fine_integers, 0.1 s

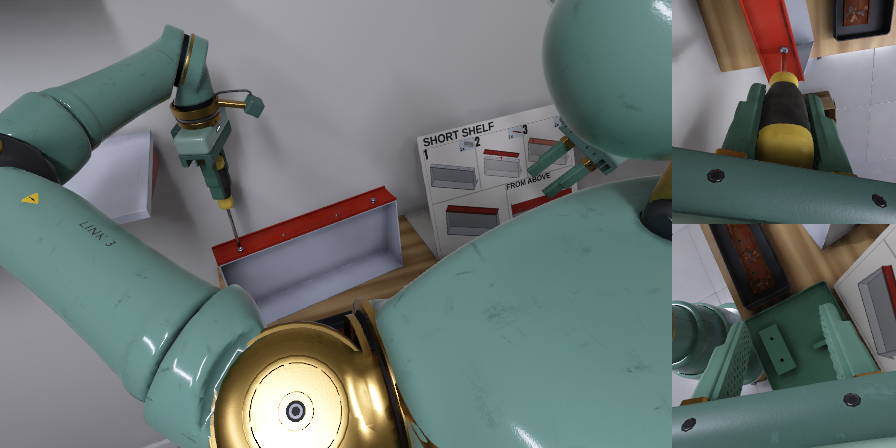R 394 -248 1141, 14 65 -75, 98 -20 1, 54. L 506 307 1190, 0 0 -100, -95 31 0, 29. Base. Camera -80 229 1568, 74 -15 -66, -25 -97 -7
39441,-24819,114061,-19960,-16337,-7682,5373,50573,30694,118974,18439,-25426,9,2894,0,0,0

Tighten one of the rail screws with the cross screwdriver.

39413,-24810,114047,-19961,-16337,-7680,5373,50639,30722,118924,24305,-19912,93,8,-1,3,3
